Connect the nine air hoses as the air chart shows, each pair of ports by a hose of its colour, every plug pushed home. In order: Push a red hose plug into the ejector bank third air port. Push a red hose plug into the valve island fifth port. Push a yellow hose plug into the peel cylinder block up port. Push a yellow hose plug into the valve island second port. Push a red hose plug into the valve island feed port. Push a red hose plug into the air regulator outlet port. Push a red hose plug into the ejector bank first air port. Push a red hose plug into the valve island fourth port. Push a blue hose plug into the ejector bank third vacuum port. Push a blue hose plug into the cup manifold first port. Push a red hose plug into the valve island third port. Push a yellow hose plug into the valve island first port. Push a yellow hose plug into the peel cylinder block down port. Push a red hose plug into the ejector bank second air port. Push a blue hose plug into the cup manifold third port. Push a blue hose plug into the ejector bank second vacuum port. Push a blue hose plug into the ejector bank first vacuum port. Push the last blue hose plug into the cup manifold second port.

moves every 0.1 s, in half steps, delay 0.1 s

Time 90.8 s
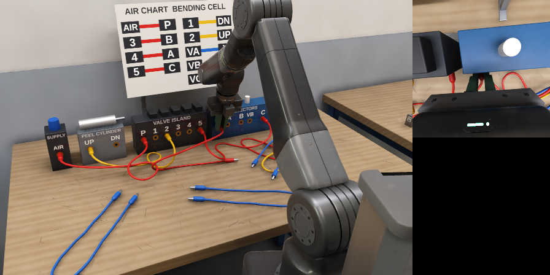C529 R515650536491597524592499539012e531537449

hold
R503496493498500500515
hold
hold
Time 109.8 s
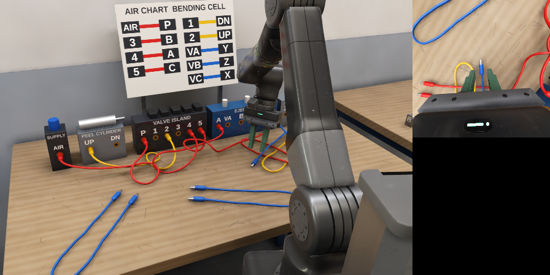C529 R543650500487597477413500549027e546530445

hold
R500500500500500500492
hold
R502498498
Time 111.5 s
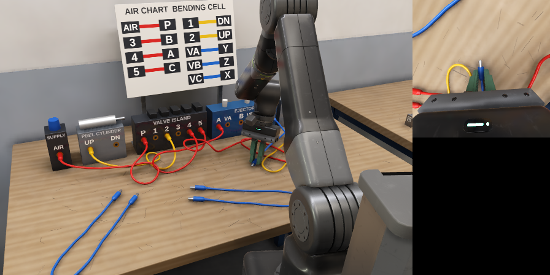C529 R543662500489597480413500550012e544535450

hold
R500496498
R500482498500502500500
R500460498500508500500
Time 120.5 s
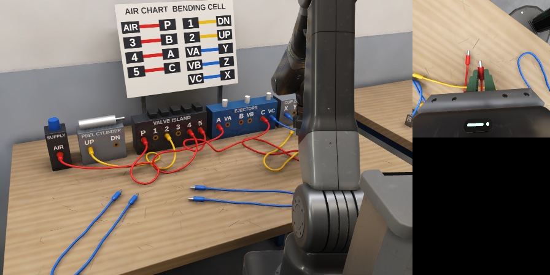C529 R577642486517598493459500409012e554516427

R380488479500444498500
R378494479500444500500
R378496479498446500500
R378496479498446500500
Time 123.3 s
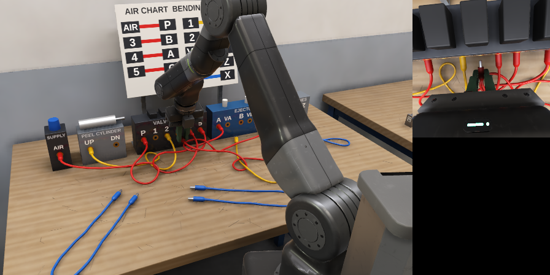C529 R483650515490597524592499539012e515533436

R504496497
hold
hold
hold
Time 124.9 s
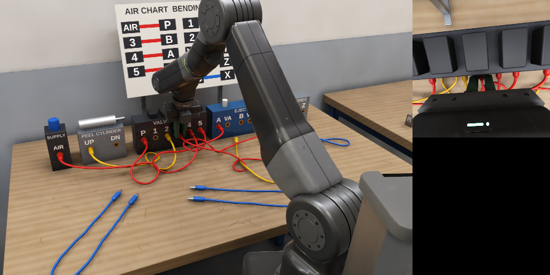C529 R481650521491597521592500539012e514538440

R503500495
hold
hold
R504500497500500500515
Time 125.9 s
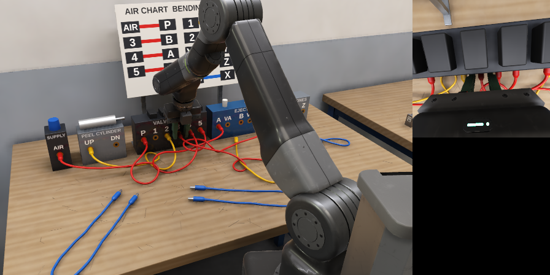C529 R481651521490597522592500539027e514537440

R504462491500502500500
R516438479500514500500
R532418464500532500500
R562426460500546500500
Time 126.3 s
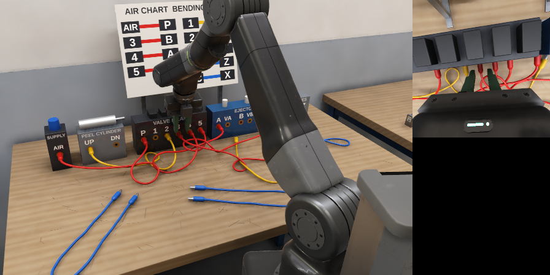C529 R484638517493597523596500527027e518529433

R596458468500554500500
R618486477500558500500
R624498480500556500500
R627500481502554500500
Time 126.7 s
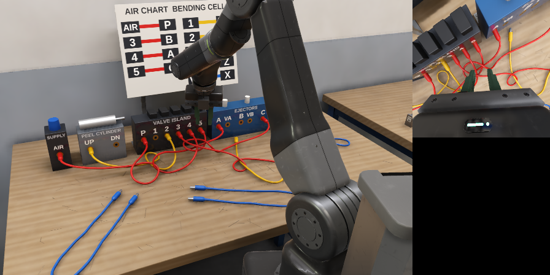C529 R511633511504597524598501481027e529521426

R625500482502554500500
R624500480500554498500
R624500480500554498500
R624500480500556498500
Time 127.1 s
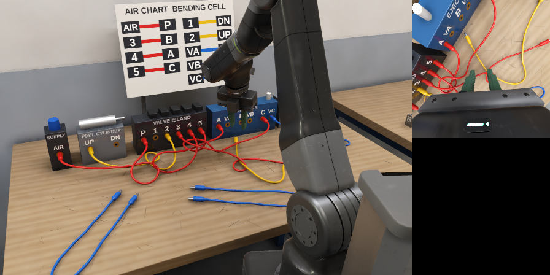C529 R538634507514597521582501442027e538517425

R624500480500554498500
R622500478500554498500
R622500480502554498500
R622502480502554498500
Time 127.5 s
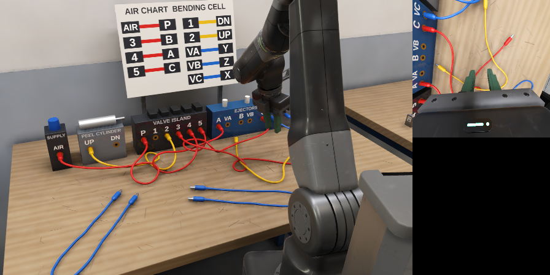C529 R565634502522597514552501414027e548516425

R622504478500556500500
R610522480500560500500
R588554482500564498500
R557570488500556498500
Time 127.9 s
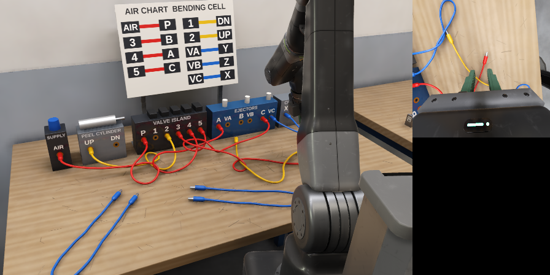C529 R586640499525597504513501401027e557519432

R525564493500540498500
R505542495500522498500
hold
hold
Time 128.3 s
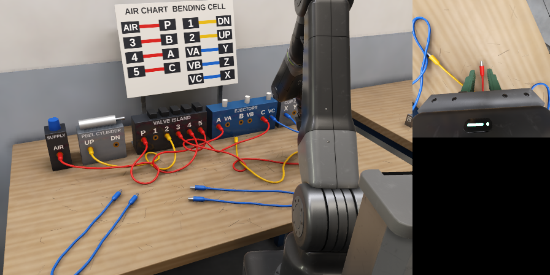C529 R589650498526597498494500400027e558524439

R500498498502500500500
hold
R500498500500500500500
hold
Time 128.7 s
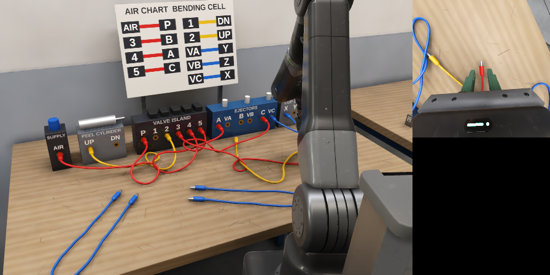C529 R589650498526597499493501400027e558524439

hold
hold
hold
R498500498
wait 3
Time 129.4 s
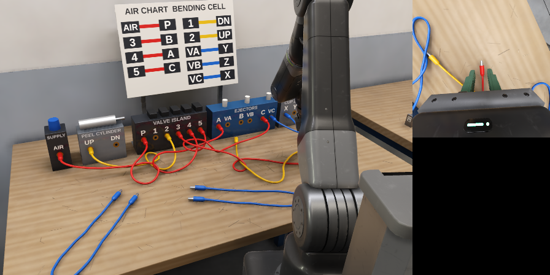C529 R589650498526597499493500400027e558524439

R498476498500488500500
R494450503500474500500
R475430517500456500500
R449428534500442500500
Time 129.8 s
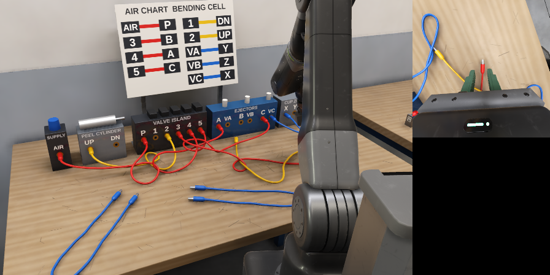C529 R586641500526597504513500401027e557520433

R422452551500438500500
R405480562500440500500
R398496567500444500500
R398498565500446500500
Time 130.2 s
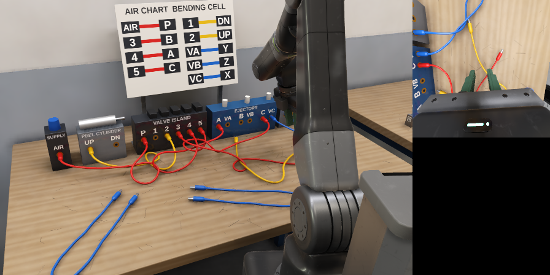C529 R567634513522596515555500417027e549520432

R398500563500446502500
R398500563500446502500
R398502565500444502500
R400510563500442500500
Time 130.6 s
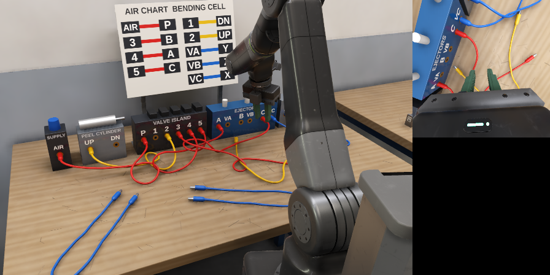C529 R541635529513597522587500451027e541526439

R416538552500438500500
R438564538500438502500
R467566520502452502500
R489552504502468502500
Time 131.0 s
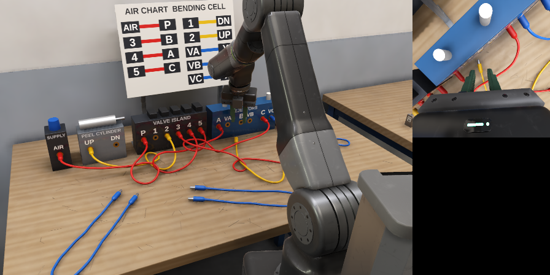C529 R530646537504597525599499487027e535534447

R499528496500484502500
R504510497
hold
hold
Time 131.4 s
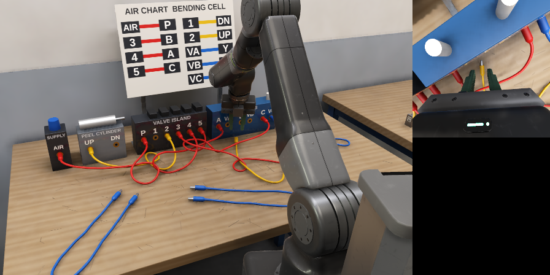C529 R530650536501597525600500494027e535536449

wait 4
R502498498
hold
hold
R502522498
R501546496
R503558495
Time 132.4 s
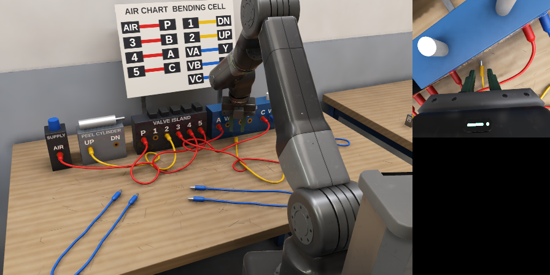C529 R530655536501597525600500494027e534538451

R501550496502500500472
R502530498
hold
hold
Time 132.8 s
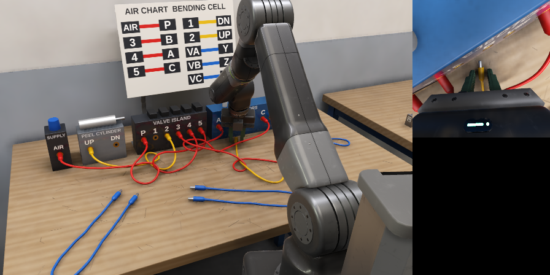C529 R530662536502596526600500494027e533542454

hold
hold
hold
R502496498
R502492498
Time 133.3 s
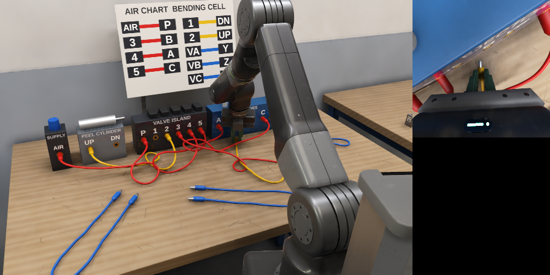C529 R530662536502597526600500494012e533541454

R502474498
R500450498500498500500
R497420494500492500500
R489404484500488500500
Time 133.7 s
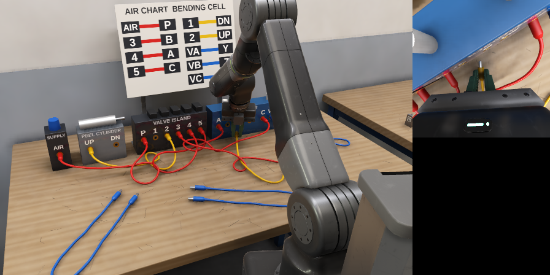C529 R530649535501596526600500498012e535536449

R467418455500484500500
R446450424500482500500
R427476414500482500500
R414490418498484500500
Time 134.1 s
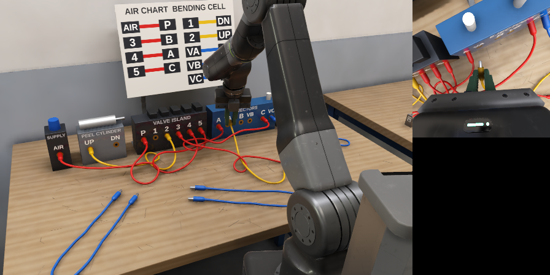C529 R519639522498596527600500509012e533525435

R404498430498484500500
R396500442500484500500
R391500450500484500500
R388500453498484502500
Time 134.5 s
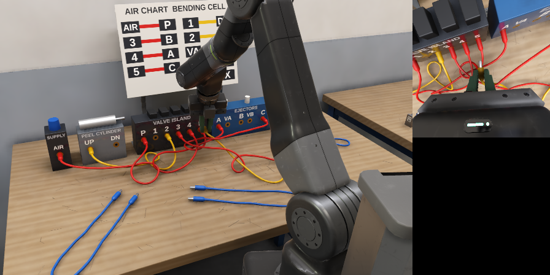C529 R493640508495596526597499523012e523523427

R388502455498484502500
R391506461500484502500
R403526483500482500500
R423544510500482500500
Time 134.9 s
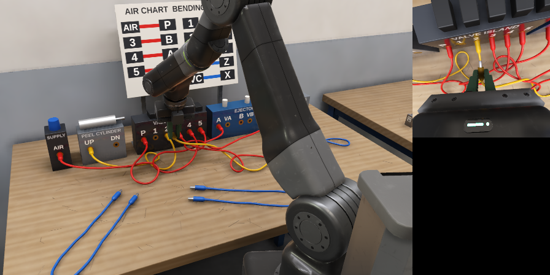C529 R472642502492597525594499534012e512527425

R452546527498488502500
R477532531
R493514519
R499502504
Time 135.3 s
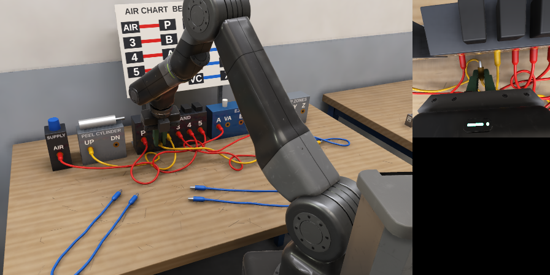C529 R465650508490597523592500539012e506535431

R502498498
hold
R500498500502500500500
R497498507
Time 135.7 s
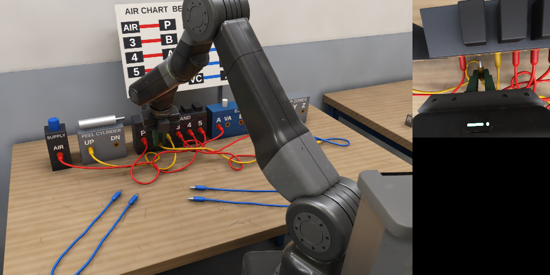C529 R465650508490597524592500539012e506535431

R494500513504500501500
R495498517
R493496519
R493498519
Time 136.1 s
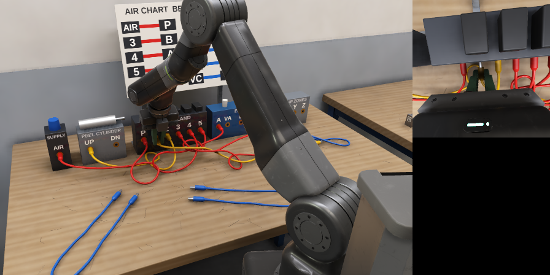C529 R463650511490596526592499539012e505537433

R491498520
R493498518
R493498518
hold
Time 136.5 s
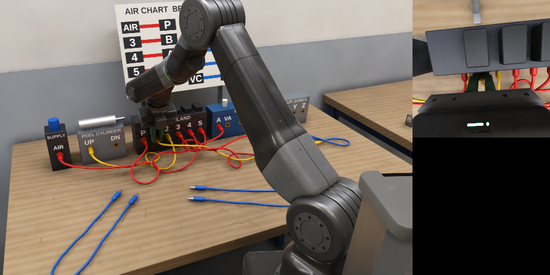C529 R462650514491596525592499539012e504539435

hold
R499500504
R502500498
hold
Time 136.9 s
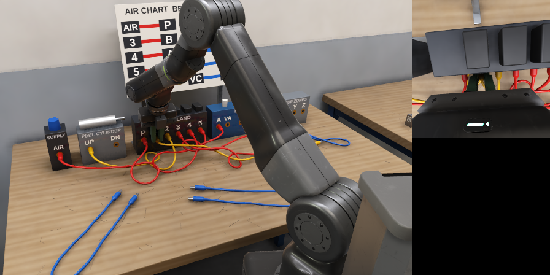C529 R462650514490596525592499539012e505538434

R502498498
R502498498
hold
R502498498500498502515
hold
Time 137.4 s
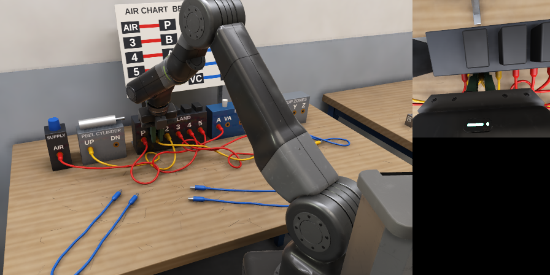C529 R462650514489596526592500539012e505538434

R502498498500500500500
hold
hold
hold
